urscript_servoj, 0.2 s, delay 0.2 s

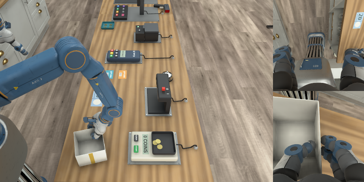R joints 52 54 -22 94 31 50 -103, 218 -456 76, 1 54 -84, 98 17 12, 7, tips 0 -17 116, 15 13 117, -15 13 117. L joints -42 43 -11 91 -11 58 130, 441 -78 384, 0 0 -100, 0 -100 0, 115, tips 0 72 116, 15 -71 117, -15 -71 117. Torso joints 436. Camera -382 -671 964, 70 1 -71, 0 -100 0
servoj([0.9133, 0.9511, -0.3767, 1.6491, 0.5382, 0.8675, -1.7897]) # right
rq_move(238) # right
set_thumb([0.000, -0.017, 0.116]) # right
set_index([0.015, 0.013, 0.117]) # right
set_middle([-0.015, 0.013, 0.117]) # right
servoj([-0.7341, 0.7455, -0.1908, 1.5908, -0.1903, 1.0184, 2.2680]) # left
rq_move(0) # left
set_thumb([0.000, 0.072, 0.116]) # left
set_index([0.015, -0.071, 0.117]) # left
set_middle([-0.015, -0.071, 0.117]) # left
set_torso([0.436])

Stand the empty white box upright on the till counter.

servoj([0.9059, 0.9276, -0.3824, 1.6606, 0.5305, 0.8785, -1.7826]) # right
rq_move(204) # right
set_thumb([0.000, -0.025, 0.116]) # right
set_index([0.015, 0.024, 0.117]) # right
set_middle([-0.015, 0.024, 0.117]) # right
servoj([-0.7340, 0.7447, -0.1908, 1.5918, -0.1903, 1.0179, 2.2679]) # left
